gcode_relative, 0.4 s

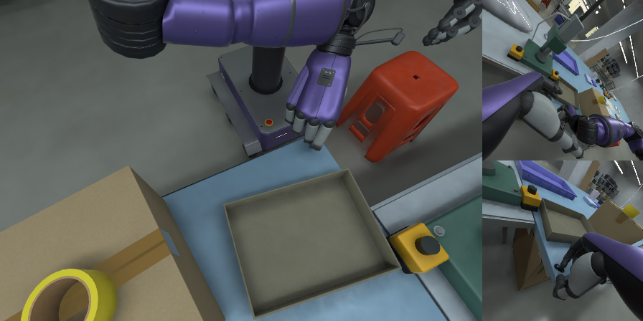R 662 -200 18, 4 3 -100, 69 -72 1, 9, tips 29 57 196, 32 111 201, 6 75 130, -17 70 116, -38 68 104. L 572 56 333, -12 -98 -17, -93 5 35, 168, tips 26 18 216, 37 -182 218, 7 -183 219, -22 -184 213, -49 -181 180. Camera 941 -565 669, -41 16 -90, 41 91 -2

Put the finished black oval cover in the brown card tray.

T1 G91 G1 X12.8 Y-1.3 Z10.1 A9.4 B-9.7 C-0.6 S13.8
T1 M100 (thumb) -0.1 -4.0 0.0
T1 M100 (index) 4.0 1.4 -1.6
T1 M100 (middle) -1.0 0.5 0.6
